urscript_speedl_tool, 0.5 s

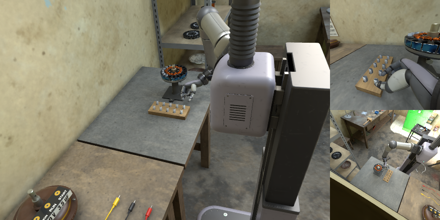R 27 725 1012, -34 61 -71, -90 0 43, 9, tips 12 24 105, 13 54 105, 5 36 62, -9 34 55. Base. Camera 1586, -7 61 79, 99 11 0

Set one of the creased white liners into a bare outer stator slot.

speedl(in_tool([-0.002, 0.004, 0.022, 0.00, 0.00, 0.00]), a=5)
rq_move(228)
set_thumb([0.000, 0.000, 0.000])
set_index([0.000, 0.000, 0.000])
set_middle([0.000, 0.000, 0.000])
set_ring([0.000, 0.000, 0.000])
set_base([0.000, 0.000, 0.000])
